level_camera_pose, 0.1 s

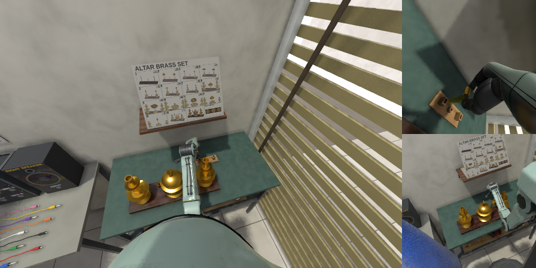R -27 786 584, 41 90 17, -29 -4 96, 6, tips 20 38 148, 21 74 150, 8 53 77, -13 50 68. Base. Head -12 46. Camera 936, 0 72 69, 100 0 0
R493697396541590517471496596006t500500500i500500500m500500500r500500500 B500500500 E500500

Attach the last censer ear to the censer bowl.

R487688394541590516471496596000t501513496i502487496m500501498r500501499
